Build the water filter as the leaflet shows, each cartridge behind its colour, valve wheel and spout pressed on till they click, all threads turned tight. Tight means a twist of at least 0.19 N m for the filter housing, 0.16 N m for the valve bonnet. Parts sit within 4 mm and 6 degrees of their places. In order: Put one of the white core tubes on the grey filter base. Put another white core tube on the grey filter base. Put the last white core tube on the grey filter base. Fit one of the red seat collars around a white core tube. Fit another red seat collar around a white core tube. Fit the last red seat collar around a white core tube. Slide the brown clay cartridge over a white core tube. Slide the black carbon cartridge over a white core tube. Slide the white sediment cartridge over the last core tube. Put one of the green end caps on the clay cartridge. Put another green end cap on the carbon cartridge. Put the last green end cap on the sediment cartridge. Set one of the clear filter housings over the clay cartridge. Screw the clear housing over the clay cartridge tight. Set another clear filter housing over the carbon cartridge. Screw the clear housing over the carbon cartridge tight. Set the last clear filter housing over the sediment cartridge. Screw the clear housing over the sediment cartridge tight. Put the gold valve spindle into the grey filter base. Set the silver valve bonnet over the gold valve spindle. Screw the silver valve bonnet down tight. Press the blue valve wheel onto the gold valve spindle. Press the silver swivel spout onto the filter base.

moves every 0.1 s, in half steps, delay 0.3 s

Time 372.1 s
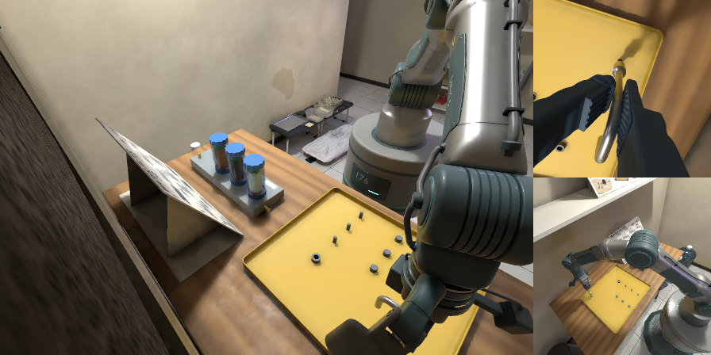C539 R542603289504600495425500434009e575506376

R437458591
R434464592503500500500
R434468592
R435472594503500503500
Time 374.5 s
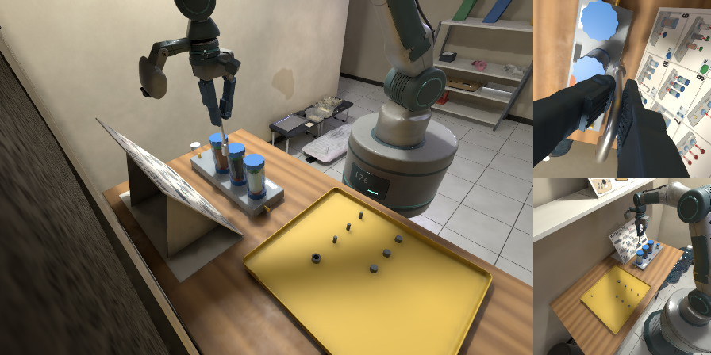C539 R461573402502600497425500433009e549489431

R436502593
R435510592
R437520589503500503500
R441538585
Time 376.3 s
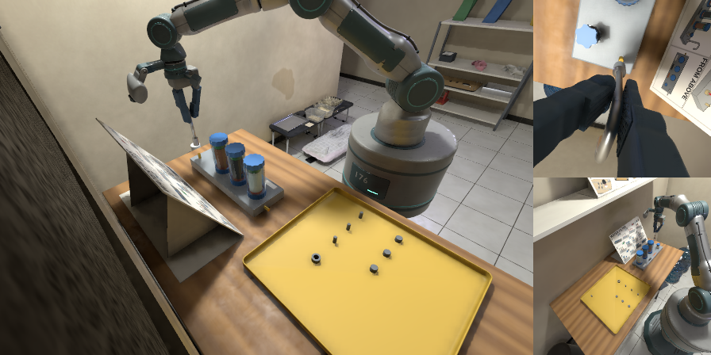C539 R430594444501600499426500433009e524511446

hold
hold
hold
R504502498
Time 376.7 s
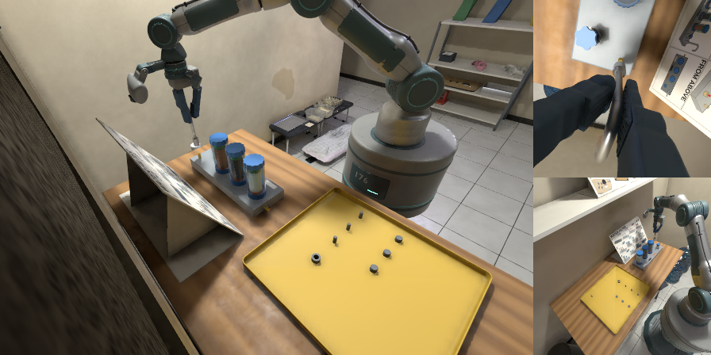C539 R430594444501600499426500433009e524510446

R504506498500498500500
R504510498
R503508500500498500500
R503508500501496501500
R501508499
R503508497500498500500
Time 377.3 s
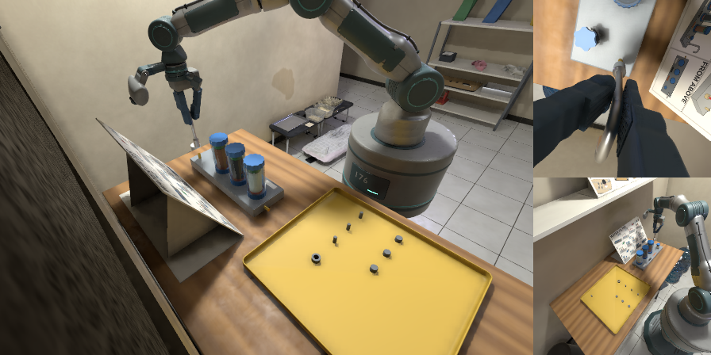C539 R431596443501600499427500432009e524511446

R504510499
R503510500500498500500
R503508500
R503508500
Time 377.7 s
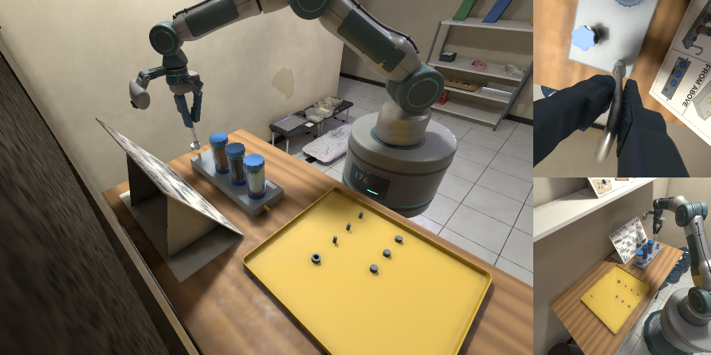C539 R430598443501600500428500431009e523512445

R503508500
R503508500
R503508500
R504508499
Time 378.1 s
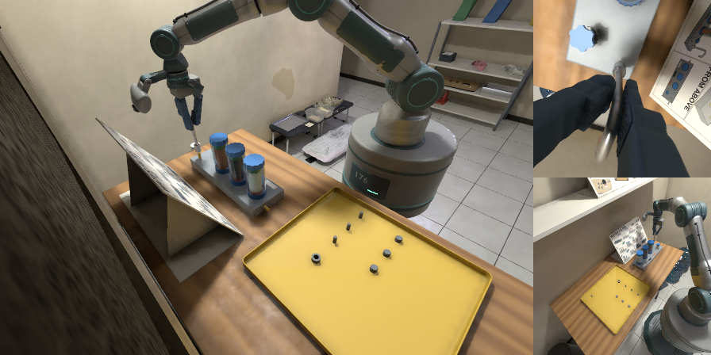C539 R430601443501600500429500430009e523512445

R504508499
R503508500
R503508500
R503508500
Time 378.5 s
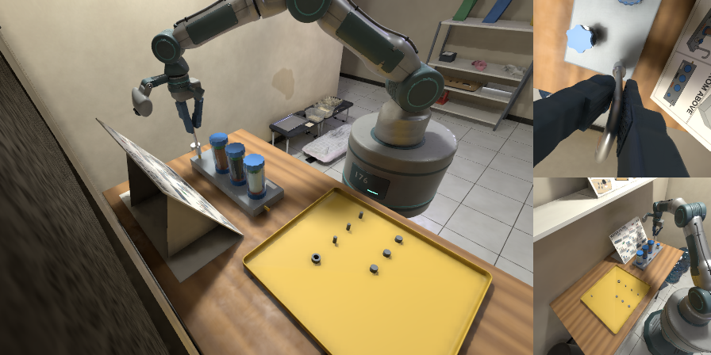C539 R430604443501600500428500430009e522513445

R503508500
R503508500
R503508500
R504508499
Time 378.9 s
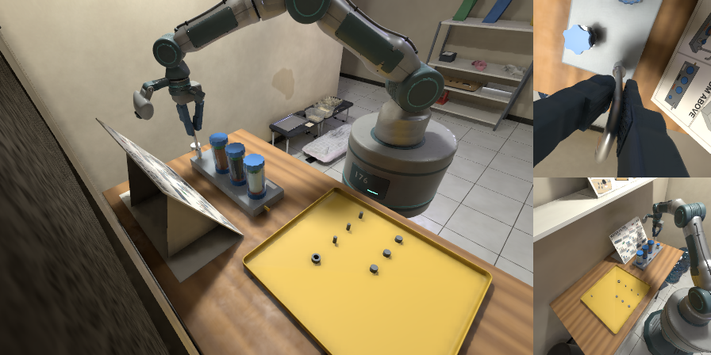C539 R430606443501600500428500430009e522514445

R504508499
R503496500
hold
hold
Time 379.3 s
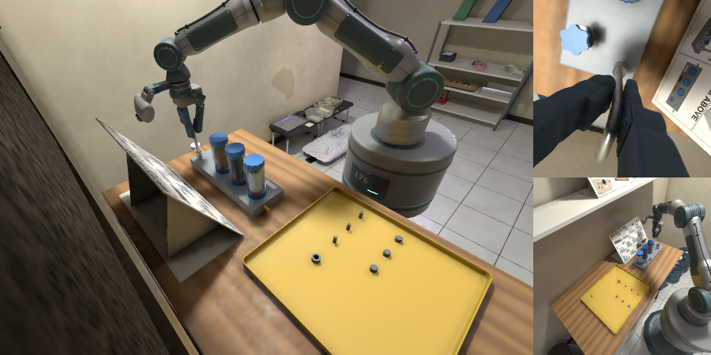C539 R430608443501600500428500430009e521514445

hold
hold
hold
R504498499500500500504
hold
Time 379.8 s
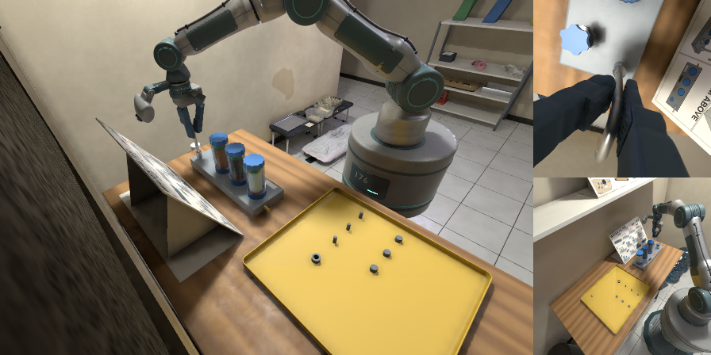C539 R430608443501600500428500430009e521514445

hold
hold
R503496500
hold
hold
R503496500500500500487
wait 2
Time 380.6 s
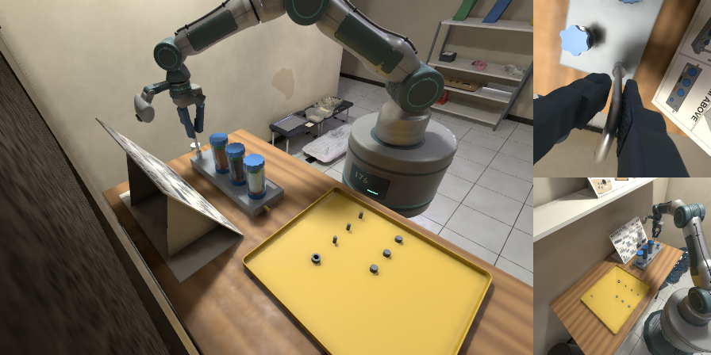C539 R430608443501600500428500430013e521514445

hold
hold
hold
R503498500
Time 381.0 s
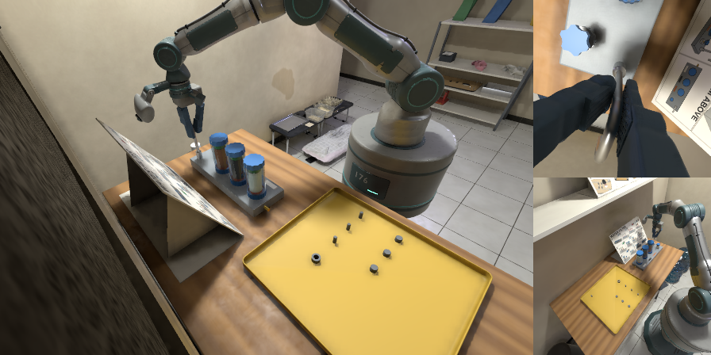C539 R430608443501600500429500430008e521514445

R503502500
R503508500
R503512500
R503516500
R503520500
R503524500
R504530499
R504532499
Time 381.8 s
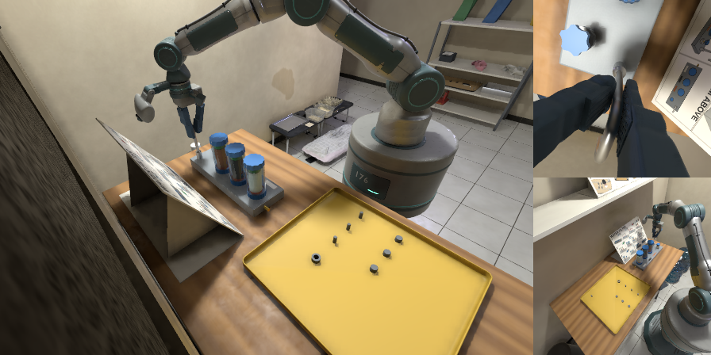C539 R430608443501600500428500430008e521515445

R504534499
R504532499
hold
hold
